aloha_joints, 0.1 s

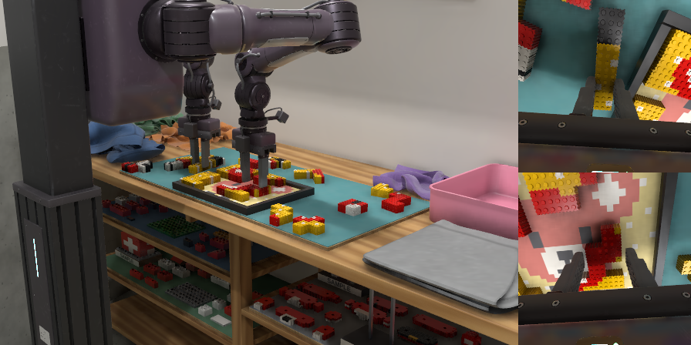R joints 90 21 -109 109 -71 -7 -2, 376 -46 57, 0 0 -100, -2 -100 0, 52. L joints 99 46 -123 115 -63 -5 -10, 398 197 51, 0 0 -100, 23 -97 0, 22. Torso joints 721. Base. Camera -691 -1253 538, 64 72 -28, 74 -67 -2
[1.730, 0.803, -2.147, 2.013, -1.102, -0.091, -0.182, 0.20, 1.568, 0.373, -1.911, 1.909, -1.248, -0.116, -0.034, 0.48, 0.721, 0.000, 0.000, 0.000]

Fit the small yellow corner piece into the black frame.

[1.764, 0.784, -2.123, 2.047, -1.140, -0.064, -0.078, 0.00, 1.621, 0.415, -1.935, 1.902, -1.231, -0.068, 0.008, 0.48, 0.723, 0.000, 0.000, 0.000]
